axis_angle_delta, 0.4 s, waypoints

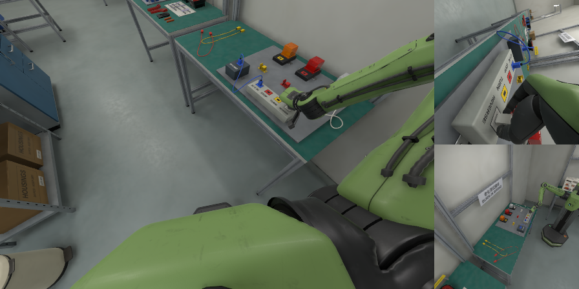R 520 -421 59, 26 -58 -77, 93 35 5, 9, tips 15 30 124, 15 63 126, 7 45 62, -10 43 56. Base. Camera 116 -13 538, 48 -9 -87, -18 -98 0

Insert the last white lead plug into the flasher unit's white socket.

position: -0.1 0.2 2.3; rotation: 0.03 -0.92 0.40 2.9; gripper: 1.1; thumb: 0.0 -0.2 0.0; index: 0.0 0.2 0.0; middle: 0.0 -0.2 0.6; ring: 0.0 -0.3 0.7
base: 0.0 0.0 0.0
